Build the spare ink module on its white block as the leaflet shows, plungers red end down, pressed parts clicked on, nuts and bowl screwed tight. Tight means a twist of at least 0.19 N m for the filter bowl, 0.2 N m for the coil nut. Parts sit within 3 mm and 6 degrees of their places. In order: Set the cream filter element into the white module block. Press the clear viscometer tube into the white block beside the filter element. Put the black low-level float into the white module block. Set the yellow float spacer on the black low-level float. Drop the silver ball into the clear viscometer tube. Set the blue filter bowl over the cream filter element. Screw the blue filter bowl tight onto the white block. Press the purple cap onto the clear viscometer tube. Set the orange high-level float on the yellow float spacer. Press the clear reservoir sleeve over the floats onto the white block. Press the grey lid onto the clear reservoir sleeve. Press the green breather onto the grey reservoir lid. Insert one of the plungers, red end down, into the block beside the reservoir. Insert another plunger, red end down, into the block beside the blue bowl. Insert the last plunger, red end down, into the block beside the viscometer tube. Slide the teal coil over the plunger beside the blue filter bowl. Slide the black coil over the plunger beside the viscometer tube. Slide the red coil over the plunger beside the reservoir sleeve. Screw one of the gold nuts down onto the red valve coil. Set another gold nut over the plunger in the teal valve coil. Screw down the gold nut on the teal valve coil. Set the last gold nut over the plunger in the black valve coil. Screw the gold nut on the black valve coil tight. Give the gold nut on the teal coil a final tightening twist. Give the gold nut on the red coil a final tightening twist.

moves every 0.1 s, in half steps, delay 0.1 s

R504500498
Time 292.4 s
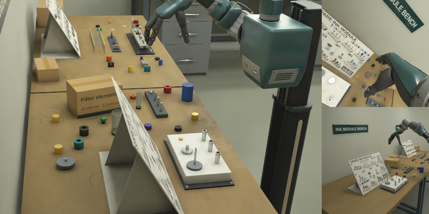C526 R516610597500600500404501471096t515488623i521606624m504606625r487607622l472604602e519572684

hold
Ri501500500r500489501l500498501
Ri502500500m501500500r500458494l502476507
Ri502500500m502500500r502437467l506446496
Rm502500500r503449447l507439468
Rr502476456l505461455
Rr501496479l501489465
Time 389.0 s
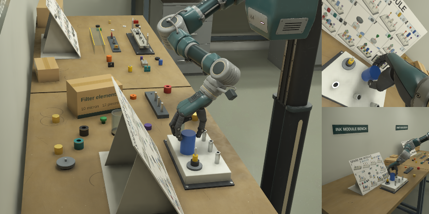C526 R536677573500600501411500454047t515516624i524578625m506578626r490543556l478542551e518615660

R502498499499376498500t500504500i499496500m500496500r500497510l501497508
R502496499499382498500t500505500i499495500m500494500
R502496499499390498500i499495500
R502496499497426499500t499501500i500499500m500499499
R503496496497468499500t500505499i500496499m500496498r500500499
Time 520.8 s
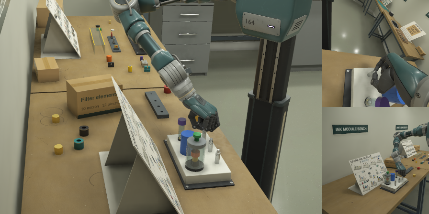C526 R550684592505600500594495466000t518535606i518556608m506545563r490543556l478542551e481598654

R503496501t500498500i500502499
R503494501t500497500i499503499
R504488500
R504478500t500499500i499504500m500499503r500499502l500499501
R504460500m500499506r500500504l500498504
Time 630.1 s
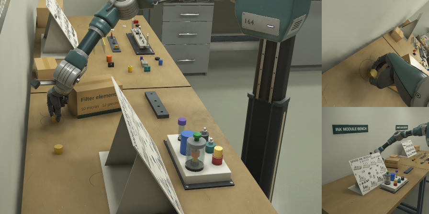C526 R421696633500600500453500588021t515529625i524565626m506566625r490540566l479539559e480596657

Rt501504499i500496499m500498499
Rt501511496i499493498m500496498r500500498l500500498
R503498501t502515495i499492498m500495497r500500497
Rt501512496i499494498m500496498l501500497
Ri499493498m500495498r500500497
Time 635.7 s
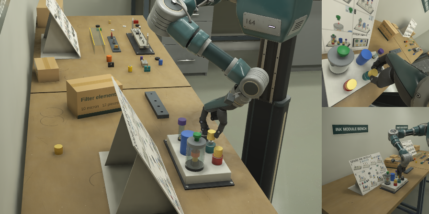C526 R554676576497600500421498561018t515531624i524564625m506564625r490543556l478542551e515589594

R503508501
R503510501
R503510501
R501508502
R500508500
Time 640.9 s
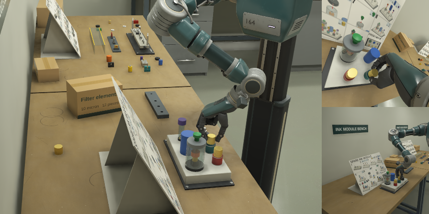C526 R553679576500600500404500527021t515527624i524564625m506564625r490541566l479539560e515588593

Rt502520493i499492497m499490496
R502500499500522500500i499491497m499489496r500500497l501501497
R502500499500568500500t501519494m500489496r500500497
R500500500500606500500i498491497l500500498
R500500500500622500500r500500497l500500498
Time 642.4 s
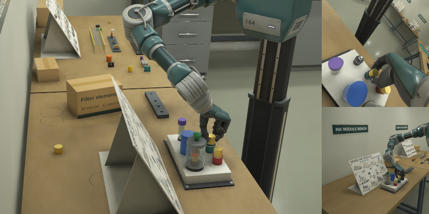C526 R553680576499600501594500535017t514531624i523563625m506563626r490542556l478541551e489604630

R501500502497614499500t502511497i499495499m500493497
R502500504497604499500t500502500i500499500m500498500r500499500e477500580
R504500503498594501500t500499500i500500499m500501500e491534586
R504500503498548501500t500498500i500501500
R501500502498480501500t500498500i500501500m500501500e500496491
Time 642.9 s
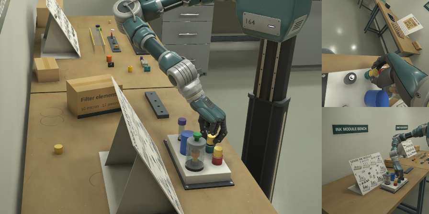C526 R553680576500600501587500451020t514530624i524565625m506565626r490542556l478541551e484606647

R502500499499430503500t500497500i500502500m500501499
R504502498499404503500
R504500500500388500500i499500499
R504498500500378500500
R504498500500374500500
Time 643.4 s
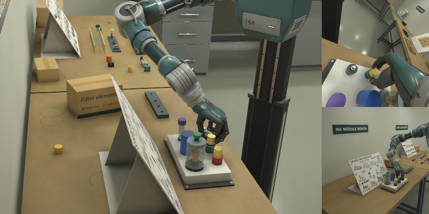C526 R553680576500600500599500514026t514527624i523567625m506568626r490542556l478541551e489606631

R504498500500374500500
R504498500501376502500i500499500
R504500500501376502500m500501500r500499502l500499501
R504500500499376503500t501499500i501500501r500497503l500499503
R504500500499376503500r500499506l501497504
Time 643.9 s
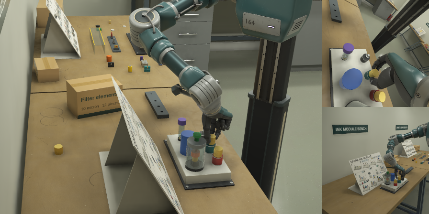C526 R553680576501600500542500591025t514527624i523567624m506568625r490541556l478541551e500604612

R504500500499376503500l501499505
R503500501499376503500i500501500r500500503
R503500501499376503500t501501500i500499500m500498500r500500505l500500504
R504500500501376502500t501504500i500495500m500495500l500500503e529454464
R504500500501378502500m500495500
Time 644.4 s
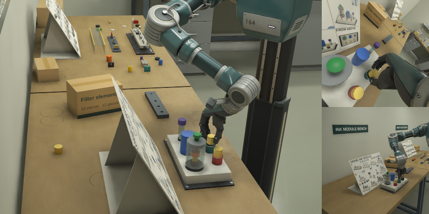C526 R553680576500600500430500571026t515526624i524567625m506567626r490540564l479539558e513595596

R503500501501412502500t500504500i500495500m500494500
R504500503500458500500t499500500i499499500m500499499
Rt500508498i499495498m500496498r500500499l500500499
Rt501516495i498492497m500494496r500500497l501500497
Rt501520494i499490497m500491497
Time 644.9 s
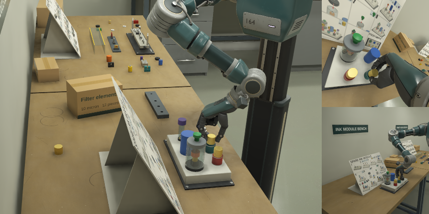C526 R553680576500600500404500527019t515529624i524563625m506563625r490540566l478539559e514590594

Rt501518494m500492497r500500497
R503498501500516500500t501518494i499490497m500491497r500500497l501500498
R502498499500560500500i498490497r500500497l500500498
R502500499500600500500r500500497l500500498
R500500500500620500500r500500497l500500498
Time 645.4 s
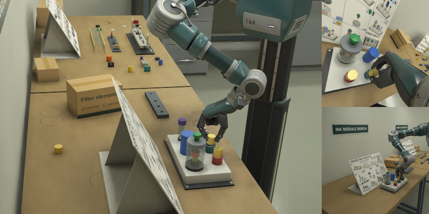C526 R554680576500600500410500543017t514531624i525563625m506563625r490540561l479539555e514592595

R500500500500624500500
R501500502500624500500t503517494r500501498l500501498
R501498502500622500500
R501498502497622499500
R501500502497622499500t504518494r499501499l500501499
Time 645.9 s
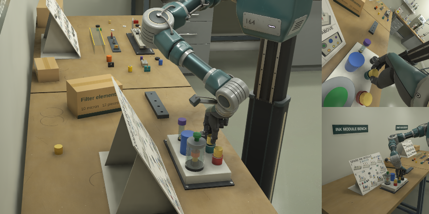C526 R553680576500600500496499600018t514530624i524562625m507563625r491540558l479540552e507602604

R499500503500622500500
R499500503500622500500
R501500502498624501500r500501499l500501499e442506599
R499500503498624501500
R499500503498624501500
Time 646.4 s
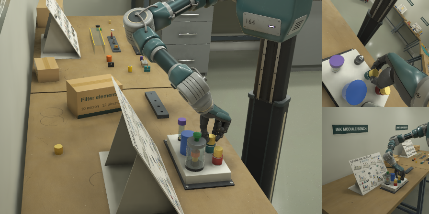C526 R553680576500600500587500549018t514530624i524562625m506563625r490541557l478541551e492606625

R499500503498620501500t503512497i499494498m499494498
R501500502497608499500t501502500i500498500m500498500
R502500504497596499500t500499500i499500500m501500500e488516576
Rt500498500i500501500m501501500
R503500501498486501500t500497500m500501499e500494491
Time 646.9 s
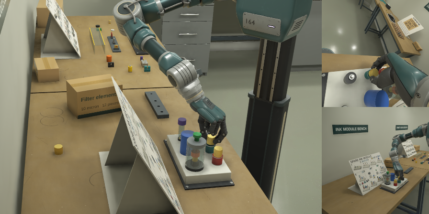C526 R553680576501600501588500452020t514530624i525564626m507565626r490542556l478542551e484607648

R502500499499434503500t500497500i500502499m500501499
R504502498499406503500m500500499
R505500502501390502500
R505498502500378500500
R504498500500374500500
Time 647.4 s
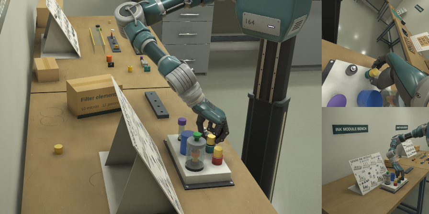C526 R553680576500600500600500501026t514527624i524567625m507568625r490542556l478542551e487606637

R504498500500376500500
R504498500501376502500i500501500m500501500r500499502l501498502
R504500500501376502500r500500503l500498503
R504500498499376503500r500499504l500499503
R502500499499376503500t501499501l500499505
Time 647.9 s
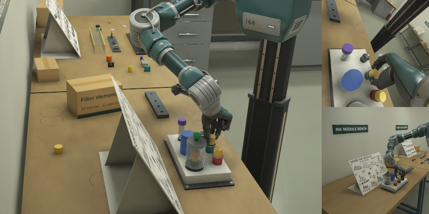C526 R553680576501600500544500590026t514527624i524568625m507568625r490541558l478540552e500604612

R503500501499374503500r500499505
R504500500499374503500l501499504
R504500500499376503500t500501500i499501500m499499500r500500504l501500503
R504500500499376503500t500506500i499496501m499495500r500500503
R504500503501376502500i500497501m500495500e521450471
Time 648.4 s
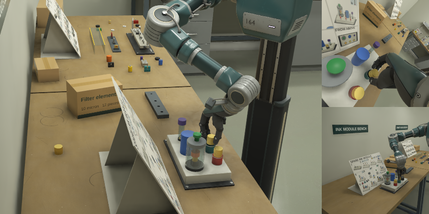C526 R554680576501600500440501580027t515526625i524568625m507568625r490540564l479539558e511598598

R504500503501408502500t500505500i500496500m500495500
R503498501500456500500t500501499m500499499
Rt500509497i499495498m500496498r500500499l500500499
R503500501500500500500t501517495i499492498m500493497r500500497l500500497
R503500501t501521493i499491497m500491496
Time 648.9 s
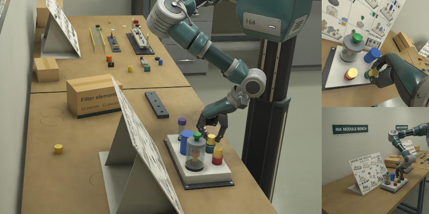C526 R554680576500600500404500528020t515529624i524565625m506564625r490540566l479539559e514590594

R503500501500530500500t501517495i499493498m500493497r500500497
R500500500500578500500t500513496i499494498m500494498r500500497l501501498
R500500500500612500500l501501498
R501500502500622500500r500500497l501501498
R501500502500624500500t503515495m499492497r500500497l500500498
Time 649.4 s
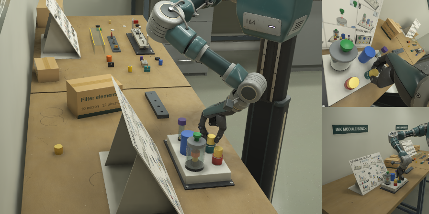C526 R554680576500600500426500567018t514531624i524563625m506564625r490540561l479540555e513596596

R499500503499624498500t504517494i499493498l500500498
R499500503499624498500t504519494i498492498m499490496r500501497l500500498
R500500504500622500500l500501498
R502498504500622500500
R502500504498622501500m500492497r499501499l500501499
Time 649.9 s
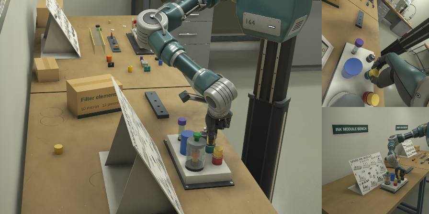C526 R553680576500600501537500593018t514531624i523563625m505563625r490541557l479541552e500605613

R502500504497624499500
R501500502497624499500e443504602
R501500502497624499500r500502499
R501500502498622501500t503518494r500501500
R502500504498614501500t501508498i500496499m500496499
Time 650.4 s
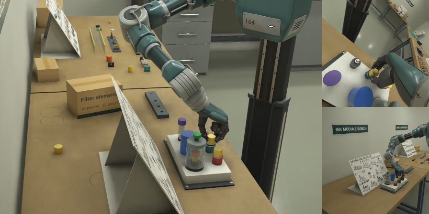C526 R553680576500600501598500520017t514532624i523564625m505564625r490542556l478542551e489607632

R504500503497602499500t500499500i500499500m500499500r500499500
R504500503497586499500t500498500i500501500m500500499r500499500e494526574
R503500501497528499500t500498500m500501500e499512528
R503500501498460501500t500498500i499502500m500502500
R503498496499418503500t500497500i499502500
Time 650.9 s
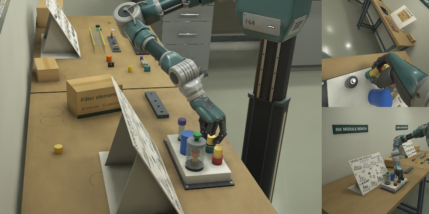C526 R553680577501600501585500447022t514530624i524566626m505567625r490542556l478542551e485609650

R504500498501396502500m500501499
R504498500500382500500i500500499
R504498500500376500500
R504498500500376500500
R504498500500376500500t501499500m500499500r500499502l500500502
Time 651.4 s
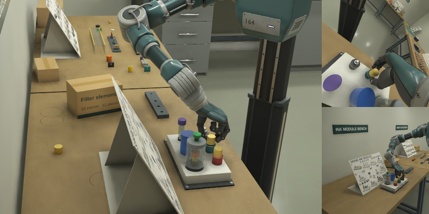C526 R553680576500600500594500534026t514527624i523567625m505568625r490542556l478542551e490607629

R504498500501374502500m501499500r500499506l500499503
R504500500499374503500l501498506
R504500498499376503500m501500500
R503500501499376503500r500500502l500500503
R503500501499374503500r500500502l500500502
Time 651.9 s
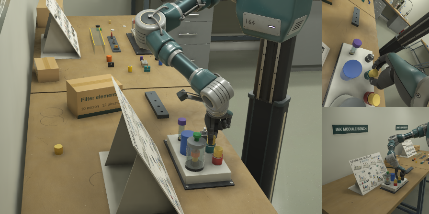C526 R553680576501600500502500600026t514526624i523568625m506567625r490540562l479540557e507602604

R503500501499374503500r500500502
R504500500499376503500t501502501i501499501m500498501r500500503l501499502e533460460
R504500500499378503500t501504501i501497501m500496501
R504498500501388502500t500504500i500496500m500495500
R503498501501430502500t500505500i500494500m500495500
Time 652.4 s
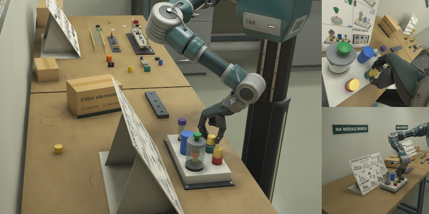C526 R554680576500600499417501556024t515528625i524567626m506566626r490540566l479539559e513594596

Rt500506498i499497499m500497498
Rt501513496i499494498m500494497r500500497l500500498
R503500501500500500500t501518494i499493497m500493496l500500497
Rt501514496i499495499m500494498r500500497l501500497
Rt501514496i499494499m500493498r500500497l501500497
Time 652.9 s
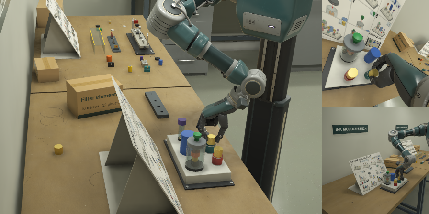C526 R554680576500600500404500528018t515530624i524564625m506564625r490540564l479539558e514591594

R503498501500512500500i499494498r500500497
R502500499500554500500r500500497l500500498
R500500500500598500500r500500497l500500498
R500500500500620500500
R501500502500624500500t503516495i499493498m499492496r500501497l500501498
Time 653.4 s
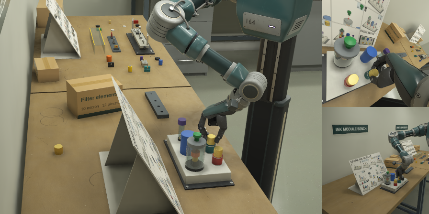C526 R554680576500600500419500559018t514530624i524563625m507564626r490540560l479539554e513595596

R501500502499624498500t503518494m499491496l500501498
R501500502499622498500t504520494i498492498m499490496
R499498503500622500500r499501499l500501499
R499498503500622500500e445516568
R499500503498624501500i499491497r499502499l500501499
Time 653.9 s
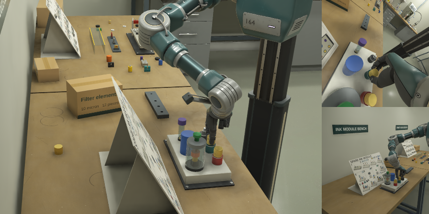C526 R553680576500600500516500599018t514531624i524563625m506563625r490541557l479540552e504604607

R502500504498624501500
R502500504497624499500
R501500502497622499500
R502500504497622499500
R502500504498620501500t503513496i498494498m500493497
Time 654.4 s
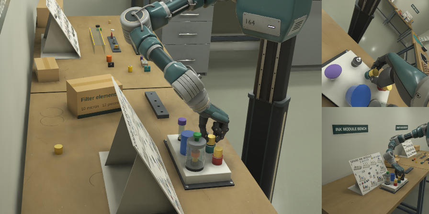C526 R553680576500600500598500520017t514531624i525563625m506564625r490543556l478541551e488608635

R502500504497610499500t501504499i499498499m500498499
R504500503497598499500t500499500i500499500m500500499e487512577
R504498503497560499500t500498500i501500500m500501500
R503500501498492501500t500497500i500501500m500501500
R502500499498436501500t500497500i500502500m500501500
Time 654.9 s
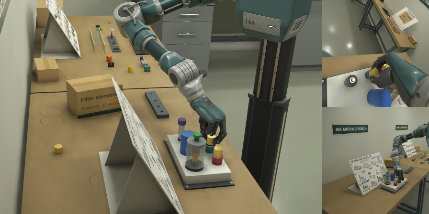C526 R553680577500600500584500446021t514530624i525565625m506567626r490543556l478541551e485609649

R503500496501404502500t500497500i499502499m500501499
R504500500501388502500
R504498500500378500500m500501500
R505498502500376500500t500499500
R504498500500376500500t500499500i500499500
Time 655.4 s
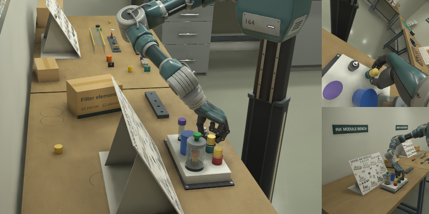C526 R553680576500600500597500523026t514527624i524568625m506569625r490543556l478541551e489608632

R504500500501376502500t501499500i500499501m500499500r500499502l501498503
R504498500501376502500i500500501r500498506l500498505
R504500500501374502500r500499505l500499504e559474414
R504500500499374503500l500500502
R504500500499376503500r501498503l501500503
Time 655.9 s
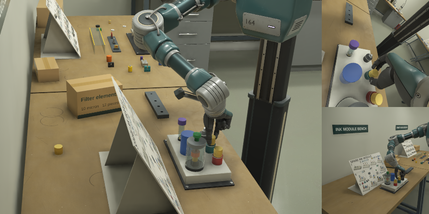C526 R553680576501600500512500599027t515526624i524568625m506568625r490541561l478540555e506603605

R503500501499376503500r501498504l500501503
R503500501499376503500i500499500r500499504l501500504
R504500500499376503500t500505500i500495500m501495500
R504500500501376502500
R503498501501408502500i500494500m500495500
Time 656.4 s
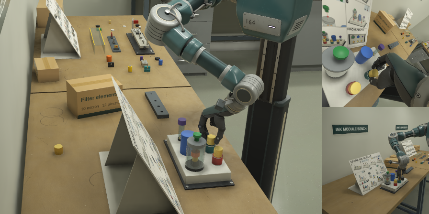C526 R554680576500600499424501564025t515527624i524566626m506567625r490540565l479540559e513596597

R504498503501456502500t501500500i499499500m500499500
R503500501500490500500t501508498i499496499m500496498r500501499l500500499
Rt501516495i498492497m500493496r500500497l500500497
Rt500514496i499493497m500494497
R503498501500530500500t500514496i499492498m500493498r500500497
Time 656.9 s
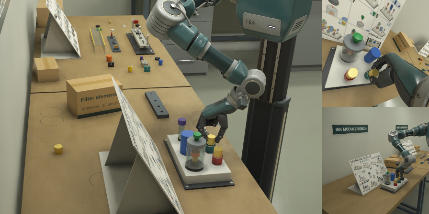C526 R554680576500600500404500528019t516530624i524563626m506564625r490540565l479540559e514591595

R503498501500578500500r500500497l501501498
R500500500500612500500l501501498
R501500502500622500500r500500497l501501498
R501500502500624500500t503515496m499492497l500500498
R501500502499624498500t503517495i498492497m499491496r500501497l500500498
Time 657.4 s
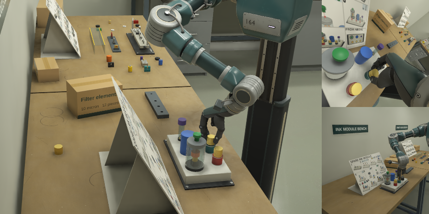C526 R553680576500600500452500588018t513530624i524562626m507564626r490540560l479541555e510601600

R501500502499622498500t504519494i498491497m499490496l500500498
R501500502500622500500r500501498l500501498e452520559
R501498502500622500500t503513496i499494498m500493497r500501498l500501498
R501498502498624501500t503515496i499493498
R501500502498624501500t503516495m500492497r499501499
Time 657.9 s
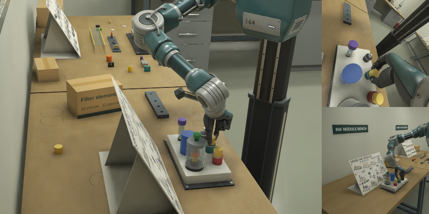C526 R553680576500600500547500588018t514530624i524562625m506563625r490541557l478541552e500606613

R501500502498624501500t503519494i498491497m499491496r499502500
R501500502498622501500i498490497m499490496
R501500502497622499500i498491497r500501500
R501500502497616499500t502508498i499495499m500495499
R501500502497606499500t500499500i501500500m501500500r500499500
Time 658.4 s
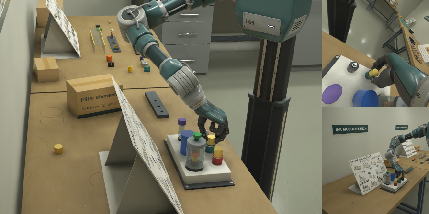C526 R553680576500600501600500498017t514531624i524563626m506564625r490543556l478542551e488608638

R503498501498584501500t500498500i500501500m501501500e494520569
R503500501498522501500t500498500i500501499m500501499
R503500501498456501500t500497500i499502499m500501499e502490470
R501500497499416503500t500497500i500502500m500502499
R504500498501394502500i500502500
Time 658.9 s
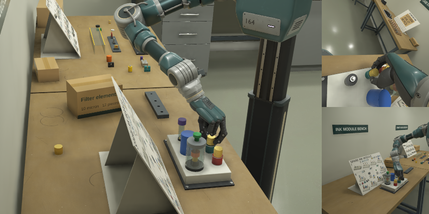C526 R553680576500600500591500458023t514528624i524566625m506567626r490542556l478542551e485609648

R505500502500382500500
R504498500500376500500
R504498500500374500500t501500500r500498503l501498502
R504498500501374502500m500499500r500499506l501497503
R504500500501376502500t501499500i499500500l500498505
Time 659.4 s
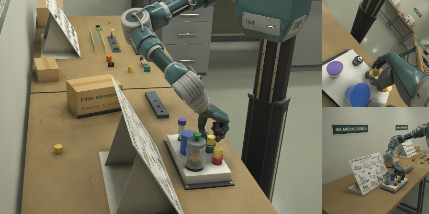C526 R553680576500600499583500555027t514526624i524568625m506569625r490541557l478541552e493608624

R504500500501376502500r500500503
R503500501499376503500r500500502l500500503
R503500501499374503500r500500502
R503498501499374503500r500500502l501500502
R504498500499376503500r500500502
